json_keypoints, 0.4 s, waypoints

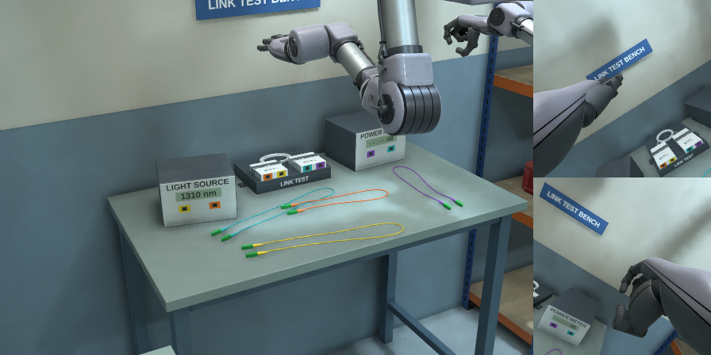R 382 -249 396, 52 15 -84, 85 4 53, 9, tips 16 30 109, 22 64 109, 5 43 75, -11 40 66, -27 38 60. L 382 249 396, 51 -15 -85, -85 5 -52, 29, tips 55 -104 74, 30 -143 97, 5 -153 102, -20 -145 98, -44 -120 88. Base. Camera -1002 926 789, 84 -37 -40, -41 -91 -3
{"right": {"points": [320.2, -266.7, 496.9, 369.8, -249.4, 388.1, 394.3, -248.2, 403.3], "thumb": [15.6, 29.7, 108.6], "index": [22.4, 63.7, 109.4], "middle": [5.0, 43.5, 74.6], "ring": [-11.3, 40.2, 65.9], "little": [-27.1, 37.7, 59.9]}, "left": {"points": [320.6, 267.1, 497.2, 360.9, 250.1, 382.7, 402.8, 247.7, 408.4], "thumb": [55.1, -103.8, 74.4], "index": [30.3, -142.9, 97.1], "middle": [5.0, -153.0, 101.9], "ring": [-20.1, -144.9, 97.6], "little": [-43.7, -119.7, 88.5]}, "base": [0.0, 0.0, 0.000]}

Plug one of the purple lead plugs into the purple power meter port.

{"right": {"points": [320.3, -266.7, 395.6, 369.9, -249.4, 286.7, 394.4, -248.2, 301.9], "thumb": [15.6, 29.8, 108.6], "index": [22.3, 63.7, 109.1], "middle": [5.0, 43.5, 75.0], "ring": [-11.3, 39.5, 66.0], "little": [-27.1, 37.8, 60.1]}, "left": {"points": [320.8, 267.2, 395.9, 361.2, 250.1, 281.6, 402.7, 247.8, 307.0], "index": [30.1, -142.9, 97.0], "middle": [5.0, -153.9, 102.1], "ring": [-20.2, -144.4, 98.1], "little": [-44.5, -121.9, 85.3]}, "base": [0.1, -0.1, 0.000]}
